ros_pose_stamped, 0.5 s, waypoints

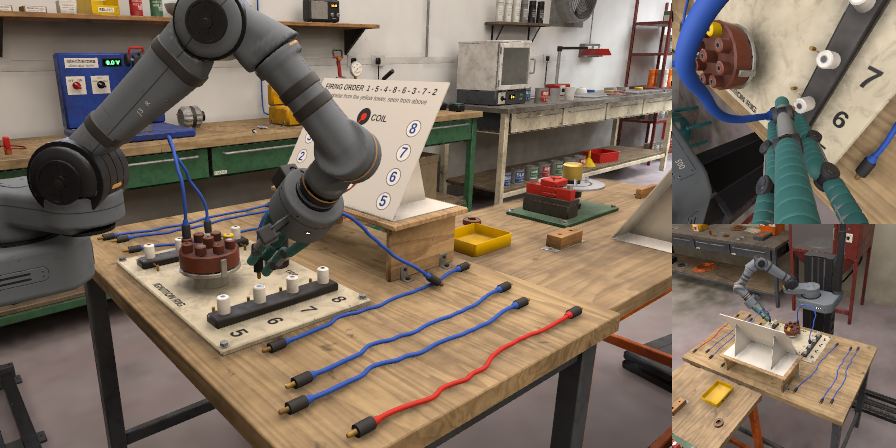R 398 -184 112, -7 70 -71, 90 -26 -35, 20. Base. Camera -46 -970 446, 58 76 -29, 79 -61 -1
pose: {position: {x: 0.3978, y: -0.1836, z: 0.1125}, orientation: {x: -0.776, y: -0.504, z: -0.173, w: 0.337}}
gripper: {position: 0.0198}
base: {forward: 0.0000, left: 0.0000, turn_left: 0.000}

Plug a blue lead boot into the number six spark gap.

pose: {position: {x: 0.3973, y: -0.1832, z: 0.1042}, orientation: {x: -0.776, y: -0.504, z: -0.173, w: 0.338}}
gripper: {position: 0.0000}
